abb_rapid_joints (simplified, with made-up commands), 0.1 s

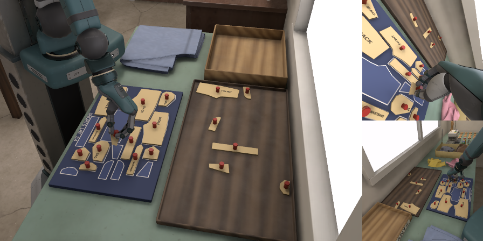R joints 14 6 141 1 -42, 436 -104 77, -5 -41 -91, 92 33 -20, 7, tips 15 35 125, 25 57 126, 7 57 125. Torso joints 556. Base. Camera 1023 -493 738, -50 55 -67, 74 67 0
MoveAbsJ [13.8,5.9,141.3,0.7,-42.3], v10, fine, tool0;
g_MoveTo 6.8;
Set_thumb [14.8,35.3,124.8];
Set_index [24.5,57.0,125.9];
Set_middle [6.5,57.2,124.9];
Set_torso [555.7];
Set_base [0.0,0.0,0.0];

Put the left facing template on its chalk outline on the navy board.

MoveAbsJ [14.0,8.3,143.5,-6.8,-39.9], v300, fine, tool0;
g_MoveTo 0.0;
Set_thumb [15.1,37.3,123.9];
Set_index [24.0,54.7,125.1];
Set_middle [6.5,56.7,124.6];
Set_base [0.2,0.0,0.0];
